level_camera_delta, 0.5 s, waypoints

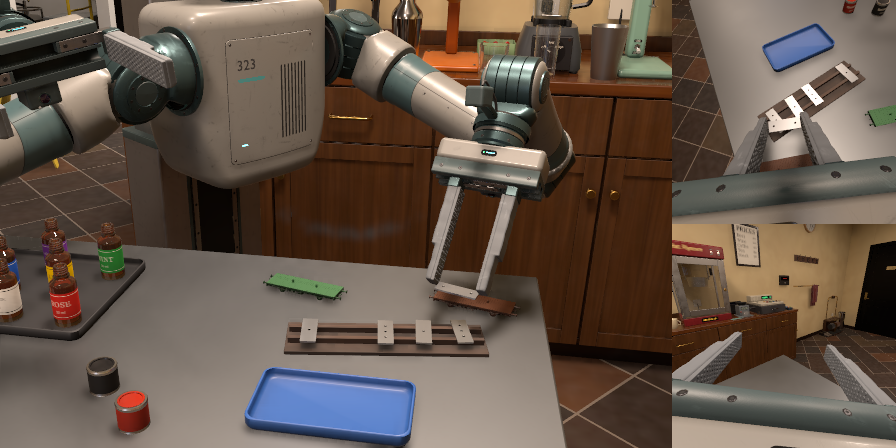R -202 130 582, 63 7 -78, -78 15 -61, 128. L 145 385 757, -31 76 -57, -88 1 48, 50. Camera 451, 0 39 92, 100 0 0

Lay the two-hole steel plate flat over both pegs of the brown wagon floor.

R500500499500500500500 L522510514497493500496
